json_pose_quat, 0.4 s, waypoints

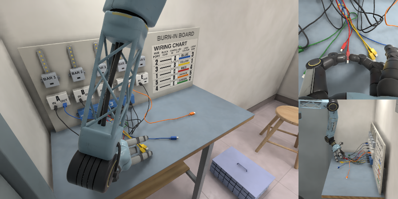R 569 406 20, 69 -19 -70, -11 -98 16, 4, tips 0 -16 157, 30 110 168, 0 11 159, -30 111 168. Camera 146 393 505, 83 -22 -51, -27 -96 -3
{"arm": {"position": [0.569, 0.406, 0.020], "rotation": [0.095, 0.922, -0.021, 0.376], "gripper": 0.004, "thumb": [0.000, -0.016, 0.157], "index": [0.030, 0.110, 0.168], "middle": [0.000, 0.011, 0.159], "ring": [-0.030, 0.111, 0.168]}}

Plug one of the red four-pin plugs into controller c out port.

{"arm": {"position": [0.510, 0.382, 0.030], "rotation": [0.078, 0.922, 0.021, 0.379], "gripper": 0.000, "thumb": [0.000, -0.006, 0.152], "index": [0.030, 0.097, 0.175], "middle": [0.000, -0.006, 0.150], "ring": [-0.030, 0.098, 0.175]}}
